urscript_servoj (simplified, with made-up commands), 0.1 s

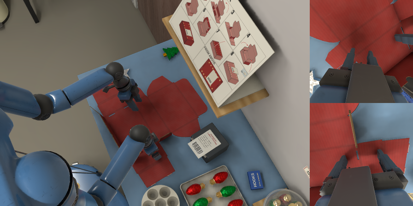R joints -15 -3 93 -5 -80 28, 438 -137 17, 18 -4 -98, -22 -98 0, 94. L joints -11 14 73 22 -80 -50, 528 49 42, 7 -39 -92, -86 -49 14, 40. Torso joints 776. Base. Camera 149 -521 1479, 28 32 -90, 71 -70 -3
right: servoj([-0.2644, -0.0583, 1.6210, -0.0822, -1.4049, 0.4896])
right: rq_move(0)
left: servoj([-0.1843, 0.2515, 1.2733, 0.3841, -1.3902, -0.8789])
left: rq_move(148)
set_torso([0.776])
set_base([0.000, 0.000, 0.0000])

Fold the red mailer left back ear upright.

right: servoj([-0.2604, -0.0549, 1.5852, -0.0802, -1.3765, 0.4883])
left: servoj([-0.1751, 0.2751, 1.2667, 0.2952, -1.4000, -0.6348])
set_torso([0.775])
set_base([0.000, 0.000, 0.0003])
